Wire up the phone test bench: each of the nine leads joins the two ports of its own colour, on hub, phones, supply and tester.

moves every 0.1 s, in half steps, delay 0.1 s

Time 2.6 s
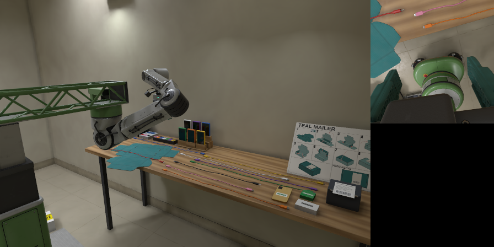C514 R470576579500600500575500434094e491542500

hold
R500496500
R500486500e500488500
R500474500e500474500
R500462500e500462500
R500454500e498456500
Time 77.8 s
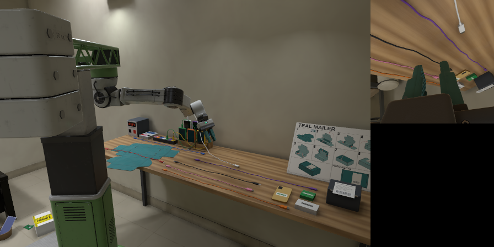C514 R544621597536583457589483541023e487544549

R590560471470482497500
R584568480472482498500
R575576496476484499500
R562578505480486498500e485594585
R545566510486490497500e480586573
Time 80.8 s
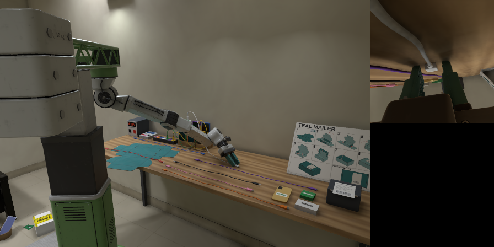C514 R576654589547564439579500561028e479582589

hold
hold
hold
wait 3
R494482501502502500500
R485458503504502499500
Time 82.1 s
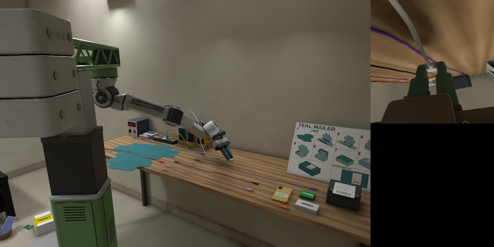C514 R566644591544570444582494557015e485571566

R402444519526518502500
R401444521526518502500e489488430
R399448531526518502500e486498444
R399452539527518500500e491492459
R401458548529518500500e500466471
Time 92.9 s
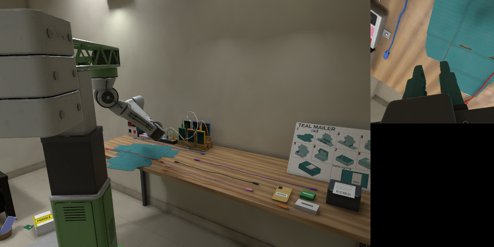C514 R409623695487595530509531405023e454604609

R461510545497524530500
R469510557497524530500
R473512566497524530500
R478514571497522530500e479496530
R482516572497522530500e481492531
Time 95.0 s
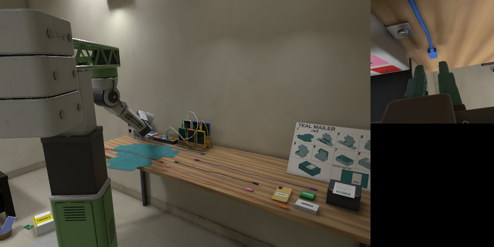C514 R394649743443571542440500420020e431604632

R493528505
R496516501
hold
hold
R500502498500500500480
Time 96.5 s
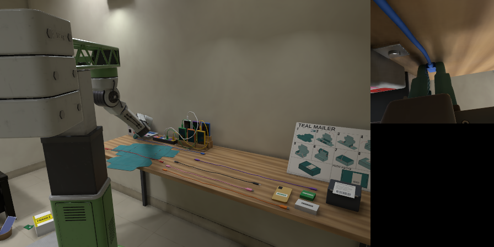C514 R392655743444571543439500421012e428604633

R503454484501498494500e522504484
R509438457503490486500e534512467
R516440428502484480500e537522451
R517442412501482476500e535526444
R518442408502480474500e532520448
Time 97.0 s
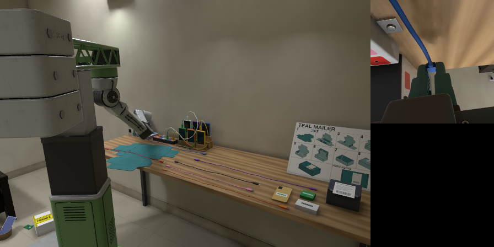C514 R394644735448575541444507417012e434608625

R518442408502480474500e529516453
R518440408502480474500e528510457
R523442407502480474500e529506461
R530442408502478472500e532500464
R542444413503478470500e537492469
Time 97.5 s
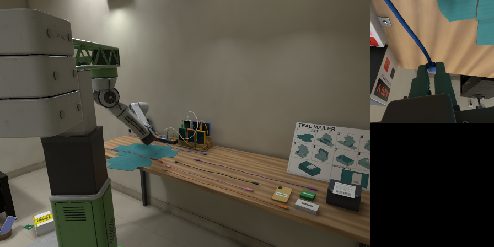C514 R399628710461584536462521410012e442612613

R553446419503478470500e541486470
R567450427503478470500e560468468
R578452433503478470500e593440461
R589458442503478470500e613412451
R597464448500478471500e600410446
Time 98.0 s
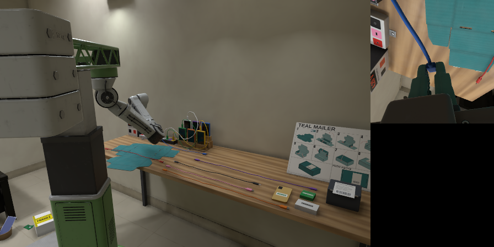C514 R414614690478591534487532406012e457605603

R604468457500478473500e585414441
R605472462502480474500e569420437
R606472466504482474500e553436436
R606472466504482474500e536452438
R606472466502480472500e528462439
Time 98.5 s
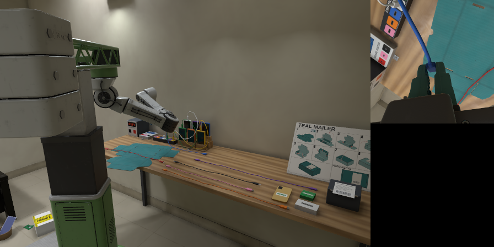C514 R441606679495594534513534407012e478584588

R606470466502480472500e521466441
R605470468504482474500e518466436
R605470468504482474500e516464436
R605472468504482472500e510472437
R605472468504482472500e505474438
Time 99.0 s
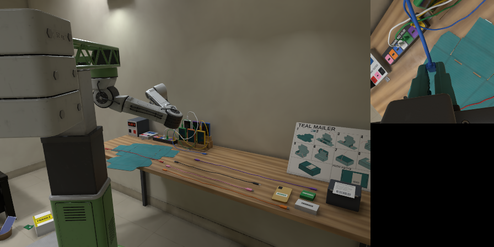C514 R469598670511592537537531413012e484575571

R605470470504482472500e503476439
R606472474504482474500e498490452
R610476483504480472500e496498464
R611482496504480472500e497494475
R610490510504480472500e501490488
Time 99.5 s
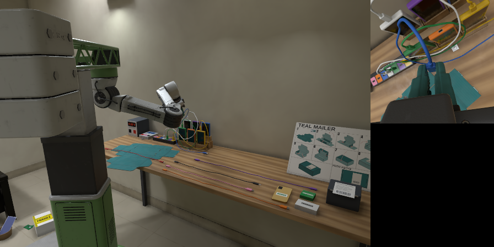C514 R498591664526586544559522422012e484570557

R608496522504480472500e504490501
R606502531504482472500e505494513
R602508539504482472500e505496524
R587526542503484476500
R567544539502486480500
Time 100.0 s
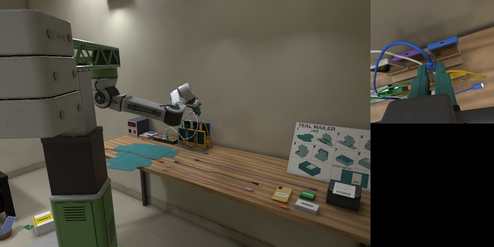C514 R527591670537576553575508435012e485568558

R540550531503490486500
R520540523502494490500
R505524513
hold
hold
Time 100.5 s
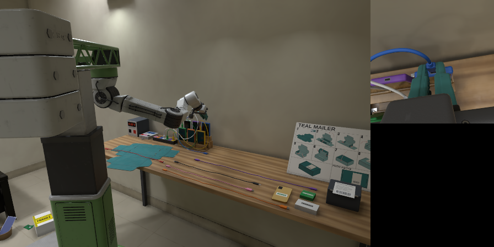C514 R537601677542571557581499441012e484573564

hold
hold
R498510502
R498520502
R498522502
R500518500
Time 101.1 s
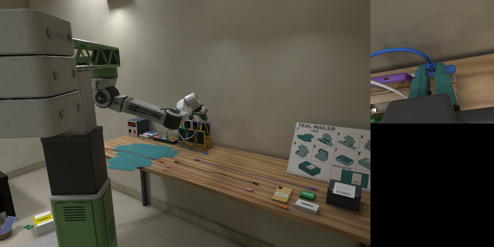C514 R537604677542571557581500441012e484575564

R498518500e498506500
R498524498e498506500
R498530500e498508502
R498530502497500503500
R496528501
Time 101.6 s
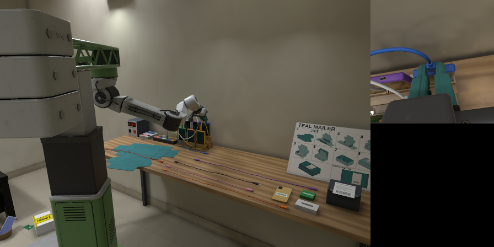C514 R537606677543569558581500441012e483577564

R496524501
hold
hold
R498514500
R498504500495500505510
R498502500495500503508
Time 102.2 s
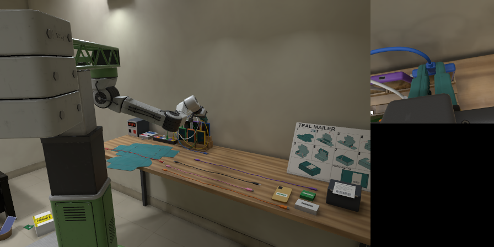C514 R537606677543569558581500441012e483577563

hold
hold
R500500500500500502500
hold
hold
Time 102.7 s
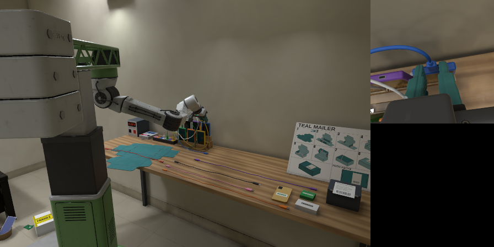C514 R537606677542571557581500441020e483577564

hold
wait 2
R489482485496498499500
R478464471493494496500
R475458464486486491500
R478464469478480489500e513444470
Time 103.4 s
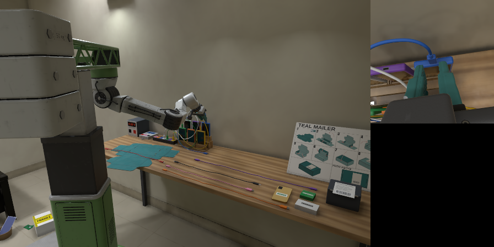C514 R534602673541572556582496444020e483574561

R480470471474476488500e515434477
R479472473474474486500
R481482473472474486500
R484486472472476486520
R486496472472476488500
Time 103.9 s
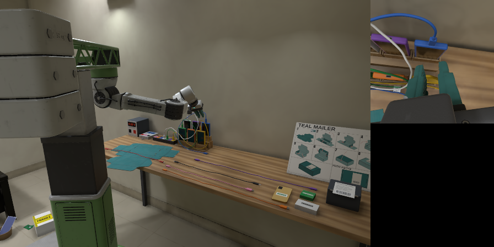C514 R529595665540579547591474467020e487560555

R485504474474474488500
R485514474474474486500
R487522475472476486500
R487530475472476486500e501472494
R490532473472476486500e501478496
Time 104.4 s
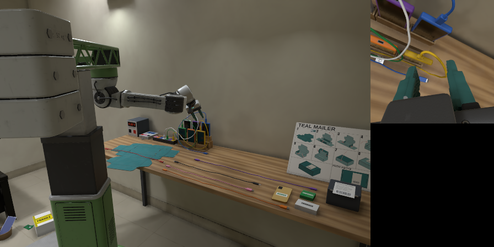C514 R525598658541584536591458496040e487552553

R490534473472476486500e499484494
R489536475474476486500e500486498
R489534475474474486500
R490532473472474486500
R490534473472476486500
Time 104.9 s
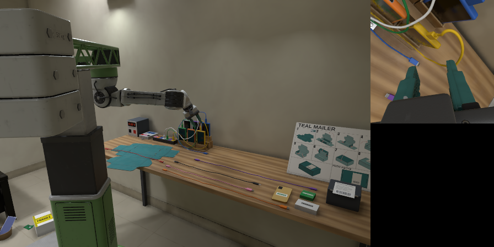C514 R522607651545586525581449528040e488547552

R489534475472476486500
R489532475474476486500
R489534475474476486500
R490534473472476486500
R489532475472474486500
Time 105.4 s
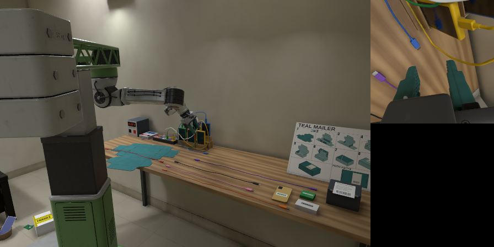C514 R520616644552584515565450558040e488544553

R491532476474474486500
R493534476474476488500
R494534480472476486500
R499534485472476486500
R503536488472476486500
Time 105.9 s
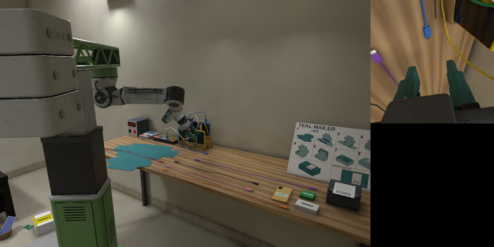C514 R518625638560580508542460582040e488543556

R508538492474476486500
R515540499474474486500e502526521
R520542504474474486500e499552514
R525544509472476486500e495568511
R531544515472476486500e493572515
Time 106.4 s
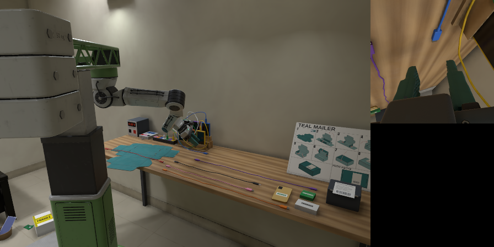C514 R521636638569573504517479596040e489549562

R536546520474476486500e490572518
R536544522478478487500e488566518
R529534519482482490500e489550514
R520522513488488491500e493532515
R509512506495494495500e496516507
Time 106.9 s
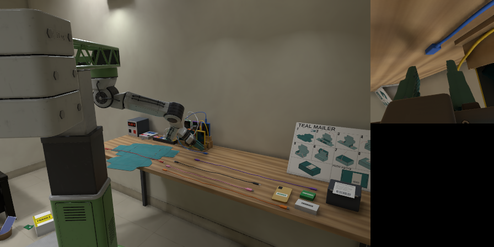C514 R530647643576565503497499600040e486566567

Re498504498
hold
hold
R514514503500498500500e494522501
R525528506e488538499
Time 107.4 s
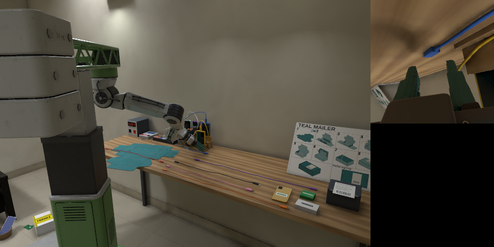C514 R531648643577564504495500600040e486568567

R523532505e487538501
R512528503
R506516501500498500500
hold
hold
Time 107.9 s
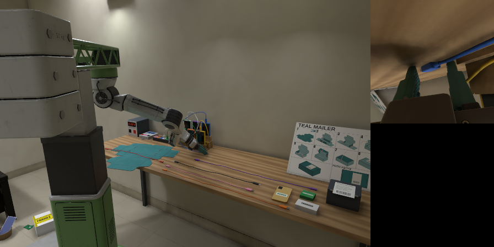C514 R535654644576564505494500600040e484575568

R502502500500500500460
hold
hold
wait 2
R500502498
hold
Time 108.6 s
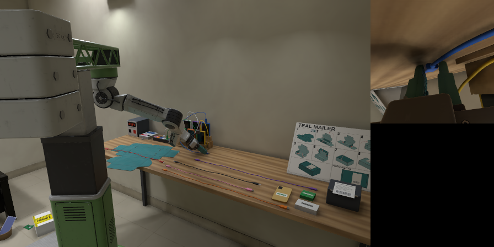C514 R535654645577564505494500600016e484575568

hold
hold
hold
hold
R493478496502502502500
R483456494505506503500
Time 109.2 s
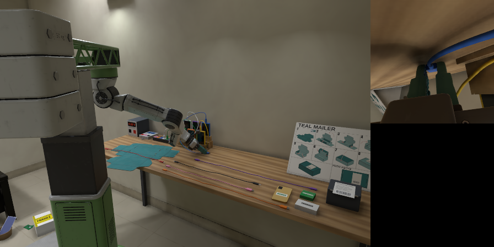C514 R535654644577564505494500600015e484575568

R464444488515514507500
R441452481520522511500
R429452476524526513500
R427456476524526513500
R427458478524526513500
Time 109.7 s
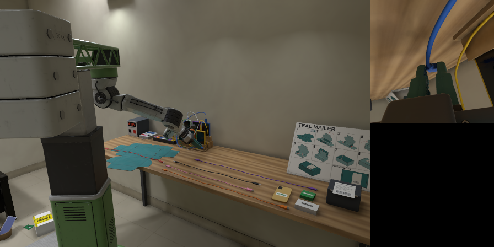C514 R523642641572569504508487599015e484573559

R425458479524526513500
R426458482526526514500
R427460486526526514500
R429464497524526513500
R429466505524526513500
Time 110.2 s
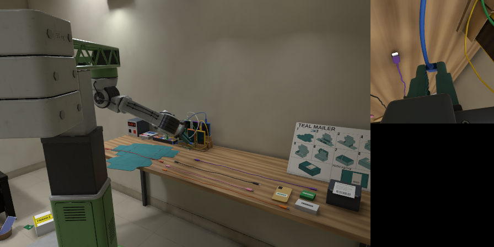C514 R504631636564577505533467589015e479579549

R432470512524526513500
R433472518524526513500
R435474527526526514500
R435476535526526514500e493526543
R437480544524526513500e509500551
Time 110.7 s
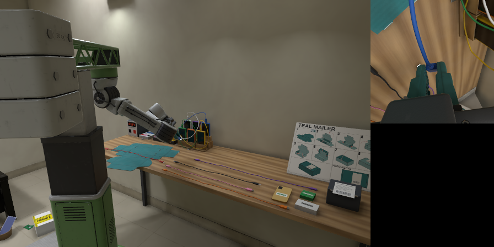C514 R486623639555583509557455569015e474590553

R438482550524526513500e518484559
R440484557526526514500e517482563
R441486563526524514500e516482567
R440488567526524514500e513480570
R440488569526526514500e511476572
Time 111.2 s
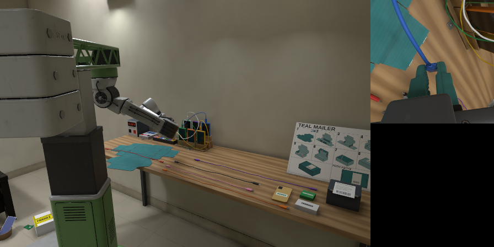C514 R469618653547587516576451542015e478588569

R440486569526526514500e508472574
R442488567526524514500e505472571
R444488568526524514500e503470570
R446488568525526516500e499468569
R452492569526526514500e498466565
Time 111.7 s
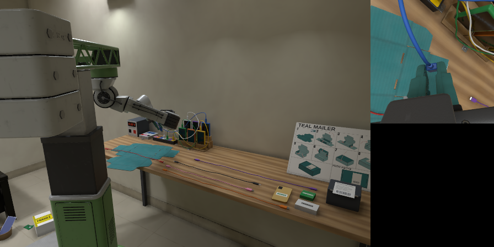C514 R454615671541588525588455512015e479581589

R462496571526524514500e495466560
R473504574526524514500e491480551
R483508576526524514500e482504543
R493514578526526514500e476524536
R503518580526526514500e471534530
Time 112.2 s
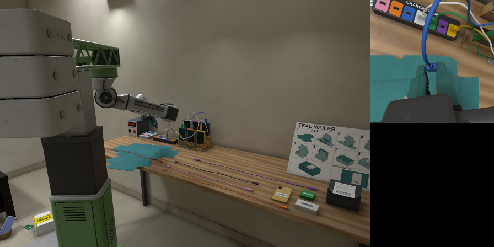C514 R444615690537586536593467481015e477575604

R511524580526524514500e470536526
R515530579526524512500e465550521
R519540574526524512500e459556518
R518554565524524511500e461552512
R518568549520520511500e465548502
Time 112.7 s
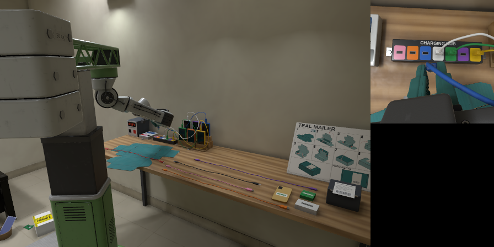C514 R446623711536581546588486455015e468586612

R515576532517516508500e468548495
R512566519513512505500e475540491
R508550510509508504500e483530492
R503528503
hold
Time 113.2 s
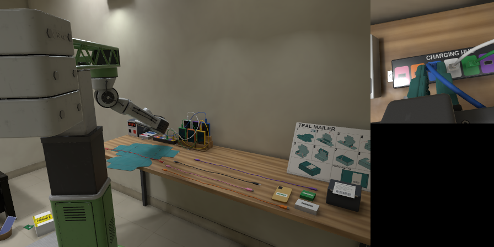C514 R450639720537577552581500442015e461596612

hold
hold
R502508498
R503516497
R501520496
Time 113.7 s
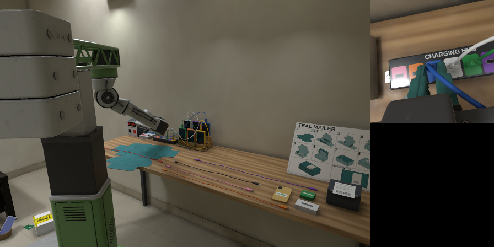C514 R450642720537577552581500441015e460597611

R498520498
R498528498
R499528496
R499528496
hold
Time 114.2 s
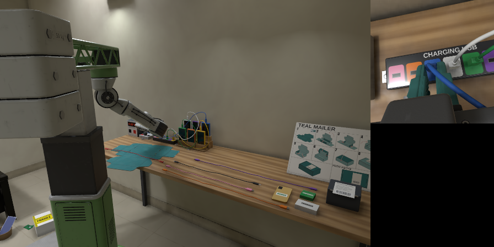C514 R450644720538575554581501442015e459599610

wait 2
R500510498
R500502498495500503510
R500502498496500501508
hold
R500500498
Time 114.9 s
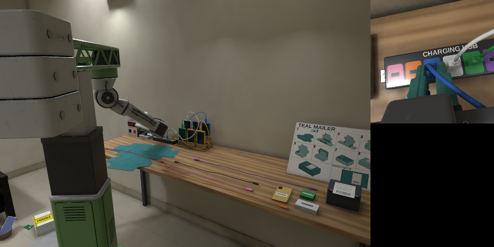C514 R450645720538576553581500442017e459600610

hold
hold
hold
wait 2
R491478486e508494493
R478456471e513492487
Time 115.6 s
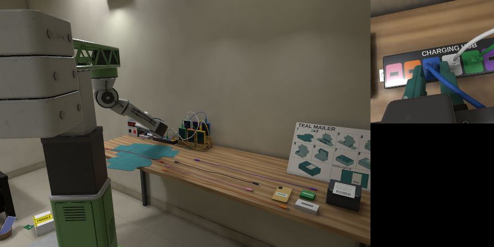C514 R450645719538577552581500442023e459599610

R469434456e516492481
R461424446e516492483
R456416441e516492485
R453416436e510494490
R451422432500502500500e507496495
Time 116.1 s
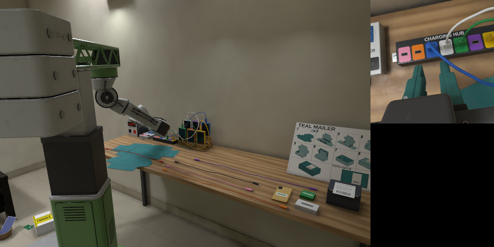C514 R441628708537577552581500442023e463597606

R450426430e504496499
R448432429e499498506
R449440434e494500509
R459456446e491502512
R471470463e495500511
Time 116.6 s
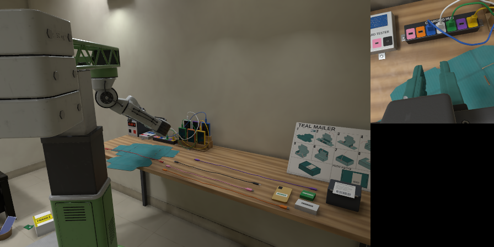C514 R428609689538576552581500441023e464597605

R486484481
hold
hold
hold
B497503501
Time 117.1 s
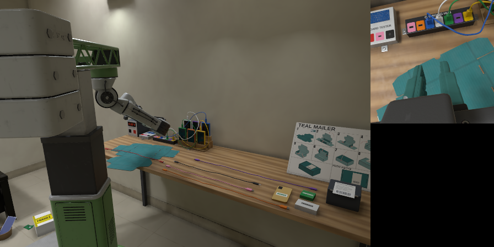C514 R425605684538577552581500441023e463597607

B490509504
B482515506
B479517506
B485513504
R500500500
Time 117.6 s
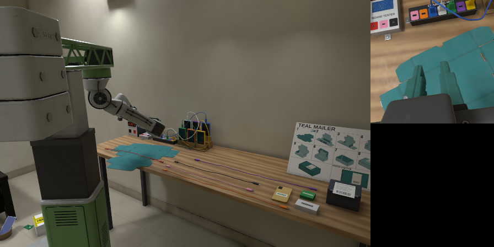C514 R415605677537577553582500442023e456597601

hold
hold
hold
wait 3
R502500500
R503500503500502502500
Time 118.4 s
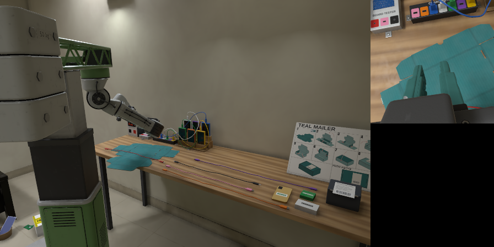C514 R414605677537577553582500443023e454597600

R507502504499504506500
R509502506498506508500
R511504506496508507500
R511504506496508509500
R515506507497508512500
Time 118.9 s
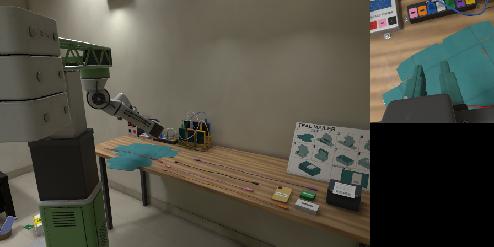C514 R416605678536579550579503439023e453598600

R519506508497510514500
R521508509496512518500
R523510509496514520500
R525510509495514521500e487518495
R526512510493516523500e484518497
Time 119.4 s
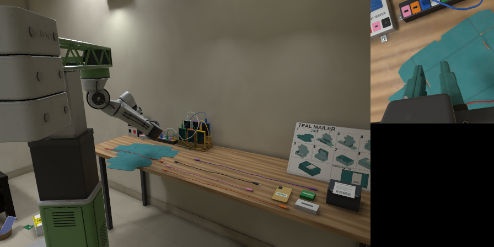C514 R421608680528585544572511431023e452600599

R527514508494516525500e485518495
R530514504494518527500e486518491
R532516503493518531500e486520491
R533518501494520536500e486520489
R533520499496520538500e484522488
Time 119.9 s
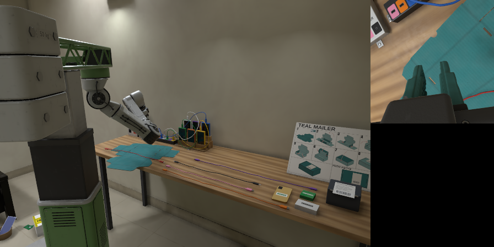C514 R429611682512593535556522420023e448605597

R531520497495520540500e482522488
R532522493495522542500e481522486
R535522489496522544500e481522484
R538522488498524547500e479522483
R546520486500526545500e479522483
